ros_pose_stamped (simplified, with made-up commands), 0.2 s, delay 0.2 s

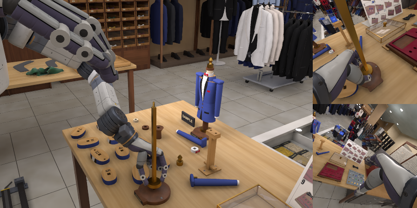R 449 -431 1367, 32 11 -94, 89 32 34, 96, tips 15 -12 123, 21 106 124, 4 106 125, -13 107 122, -28 104 102. L 551 12 903, 11 -41 -91, -96 -27 0, 22, tips 17 -21 124, 15 -72 125, 6 -45 63, -10 -43 56, -22 -42 51. Camera 551 -670 1458, 1 92 -40, 100 -1 0
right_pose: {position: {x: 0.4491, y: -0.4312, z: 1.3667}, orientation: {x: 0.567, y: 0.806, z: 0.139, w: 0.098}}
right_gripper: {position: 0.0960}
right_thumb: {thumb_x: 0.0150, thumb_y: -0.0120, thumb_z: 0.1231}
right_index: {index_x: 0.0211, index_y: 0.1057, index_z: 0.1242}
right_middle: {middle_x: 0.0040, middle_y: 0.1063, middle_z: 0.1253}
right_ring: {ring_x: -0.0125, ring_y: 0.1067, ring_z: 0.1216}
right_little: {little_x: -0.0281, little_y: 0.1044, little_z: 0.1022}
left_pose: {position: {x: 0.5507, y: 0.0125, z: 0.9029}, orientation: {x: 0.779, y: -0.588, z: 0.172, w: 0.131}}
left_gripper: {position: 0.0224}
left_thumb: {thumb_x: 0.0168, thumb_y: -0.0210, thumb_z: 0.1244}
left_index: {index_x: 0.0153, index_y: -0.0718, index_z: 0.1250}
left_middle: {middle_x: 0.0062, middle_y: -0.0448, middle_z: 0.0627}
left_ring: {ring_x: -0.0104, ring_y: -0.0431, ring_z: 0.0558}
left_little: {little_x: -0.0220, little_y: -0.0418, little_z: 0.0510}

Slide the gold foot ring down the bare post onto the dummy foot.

right_pose: {position: {x: 0.4486, y: -0.4311, z: 1.3666}, orientation: {x: 0.567, y: 0.806, z: 0.139, w: 0.098}}
right_thumb: {thumb_x: 0.0149, thumb_y: -0.0120, thumb_z: 0.1231}
left_pose: {position: {x: 0.5505, y: 0.0127, z: 0.8844}, orientation: {x: 0.780, y: -0.587, z: 0.173, w: 0.130}}
left_gripper: {position: 0.0084}
left_thumb: {thumb_x: 0.0168, thumb_y: -0.0235, thumb_z: 0.1239}
left_index: {index_x: 0.0158, index_y: -0.0699, index_z: 0.1245}
left_middle: {middle_x: 0.0062, middle_y: -0.0446, middle_z: 0.0625}
left_ring: {ring_x: -0.0107, ring_y: -0.0434, ring_z: 0.0556}
left_little: {little_x: -0.0214, little_y: -0.0410, little_z: 0.0512}
